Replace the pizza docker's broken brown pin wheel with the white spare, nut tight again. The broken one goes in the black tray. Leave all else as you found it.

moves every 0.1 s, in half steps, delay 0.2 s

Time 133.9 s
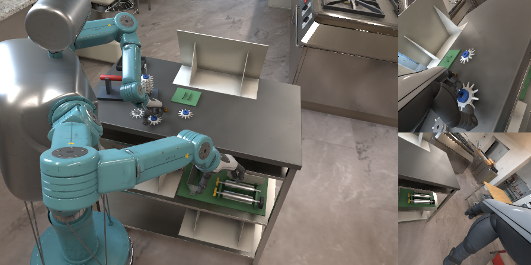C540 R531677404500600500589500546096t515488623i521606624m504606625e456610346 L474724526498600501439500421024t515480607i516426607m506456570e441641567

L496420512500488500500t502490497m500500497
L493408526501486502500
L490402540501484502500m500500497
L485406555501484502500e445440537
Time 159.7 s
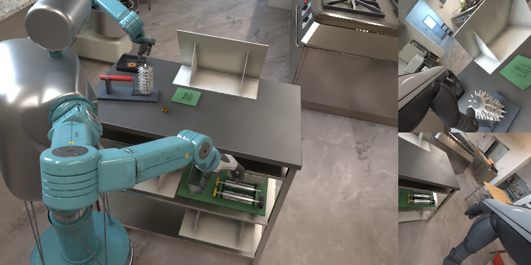C540 R531677404500600500589500546096t515488623i521606624m504606625e456610346 L460677571497600501475500403034t515487609i515420610m506456574e398616589

Lt503508510i502489512m499495522
Lt501517514i503480514m498476543
Lt500521510i507480508m499451543
Lt498517504i506490503m500442528
Lt499508500i505496499m502462508
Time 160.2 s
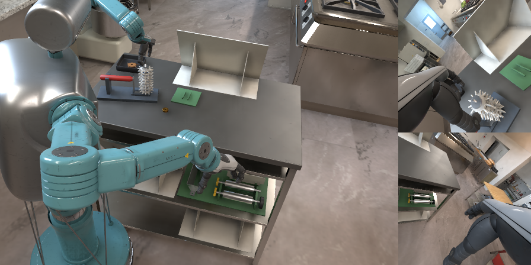C540 R531677404500600500589500546096t515488623i521606624m504606625e456610346 L461677571497600501475500403071t517503623i519399625m504435616e398616589

Lt499504500m502480501
hold
L502500499t499494501i501500500m501503500
L507496493t500488502i501505500m500512500
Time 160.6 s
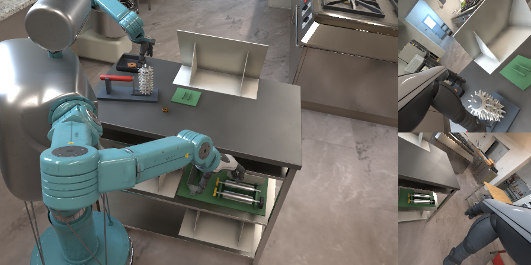C540 R531677404500600500589500546096t515488623i521606624m504606625e456610346 L461677571497600501475500403096t515511623i523398626m506394625e398616589

L514494484t500484501i501509500
L523496476t500487500m500512500
L529502467t500490500i500503498m500512500
L538510459499500498500t500489500i500505499m500512500
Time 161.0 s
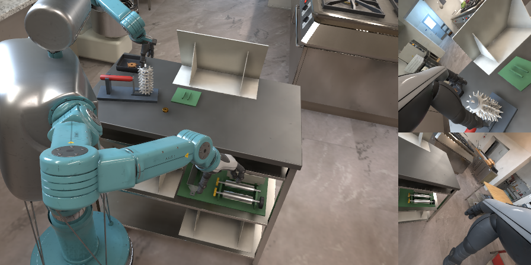C540 R531677404500600500589500546096t515488623i521606624m504606625e456610346 L463677568497600501475500403073t515496625i524408627m506407625e402615587

L544516453t500493500i500509499m500511500
L545524451i500511500m500505500
L545530451499500498500t500497500i500505500m500503500
L542538454t500496499i499500500m500502499
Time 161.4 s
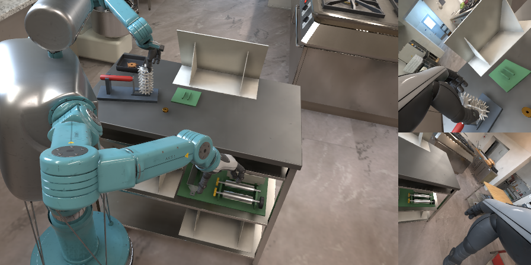C540 R531677404500600500589500546096t515488623i521606624m504606625e456610346 L472680559497600501475500403054t515487624i524417625m506420625e415615582

L540546458t500501500i500502500m500501500e558516468
L533554463501500497500t500499500m500502500e552518470
L529558467t500492499i500507499m500505499
L523562476t500499500i500502500m500500501
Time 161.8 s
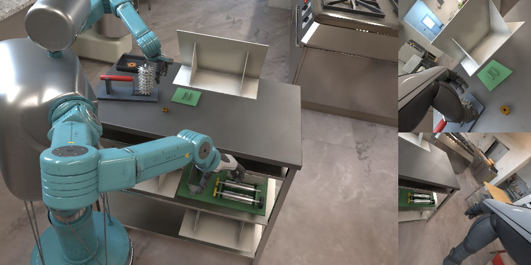C540 R531677404500600500589500546096t515488623i521606624m504606625e456609346 L480689550498600500475500403050t515486624i524419626m506422625e428618575

L517562482499500498500i500501500m500498500
L510558486
L506548491m500499500
L503540498
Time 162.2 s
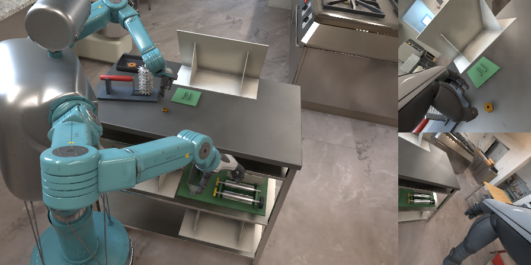C540 R531677404500600500589500546096t515488623i521606624m504606625e456609346 L484702546499600500476500403047t515484624i524422625m506422625e435626572

L502532499499502498500
L500518500
L500506500501500497500
hold
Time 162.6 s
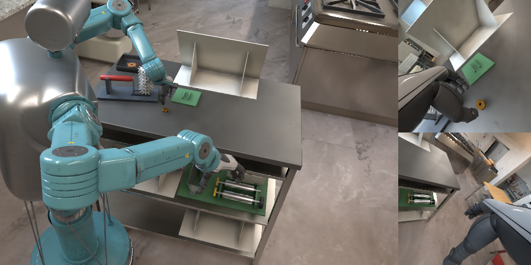C540 R531677404500600500589500546096t515488623i521606624m504606625e456609346 L485709545499600500475500403047t515484624i524422625m506422625e436631571

hold
hold
L500518500t500496500i500504500m500504500e503502498
L500536500t500495500i500502500m500503500
L501546497t500498500
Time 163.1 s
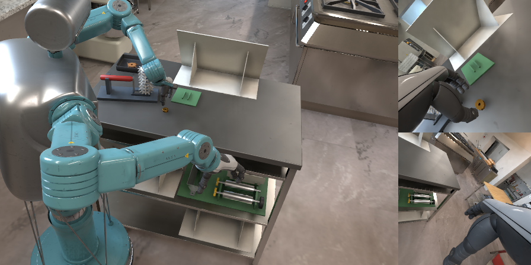C540 R531677404500600500589500546096t515488623i521606624m504606625e456610346 L485709545500600500475500403047t515484624i524422625m506422625e437631571

L501546497t500497500i500502500m500502500
L500538500t501490498i500506499m500506498
L500530500t500498500i500501500m500502500
L500522500t500502500m500499500
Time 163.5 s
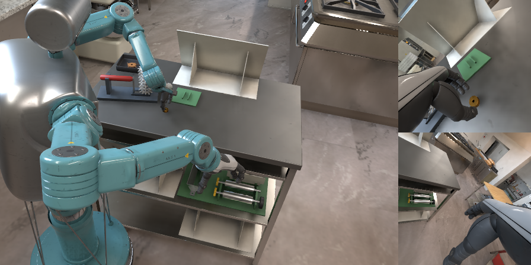C540 R531677404500600500589500546096t515488623i521606624m504606625e456610347 L485718545500600500475500403040t515480624i524425625m506425625e439637570

L500516500i500498501
L500508500
hold
hold
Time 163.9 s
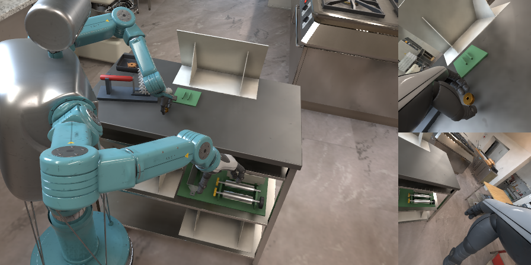C540 R531677404500600500589500546096t515488623i521606624m504606625e456610346 L485723545500600500475500403039t515480624i524426626m506426625e439639569

L500500500t500498500i500504499m500503500
Lt500492500i500510499m500508500
Lt500489500i500511500m500512500
Lt500497500i500501500m500501500
Li500501500m500501500
